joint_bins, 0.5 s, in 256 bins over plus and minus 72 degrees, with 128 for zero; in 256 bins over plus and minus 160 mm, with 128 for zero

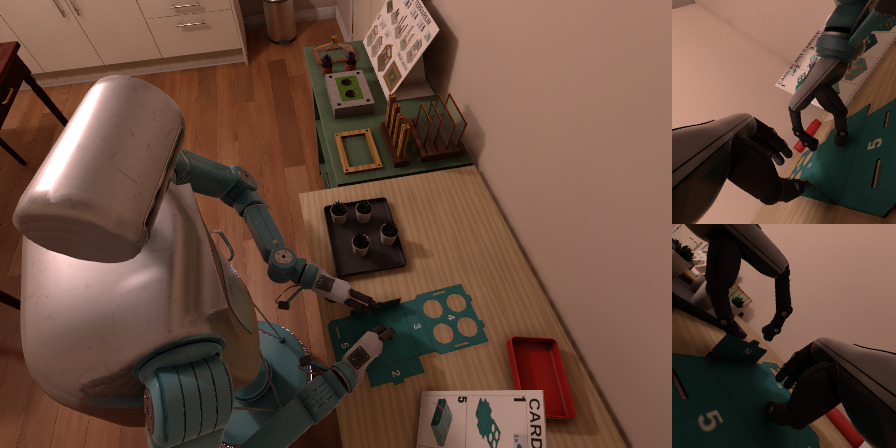R joints -24 19 -4 126 19 -20 -5, 401 -206 28, 57 16 -80, 77 22 60, 29, tips 15 25 123, 21 69 126, 4 69 125. L joints 38 18 -85 109 -39 -44 63, 393 -122 61, 57 -40 -72, -41 62 -67, 31, tips 14 -23 125, 21 -69 125, 4 -69 125. Torso joints 315. Base. Camera 220 -385 917, 21 50 -84, 91 -42 -2

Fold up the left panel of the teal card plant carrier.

128 128 128 128 128 128 128 128 128 129 128 128 128 128 128 128 128 124 115 132 111 138 129 135 76 128 127 128 128 128 128 128 128 128 128 128 128 128
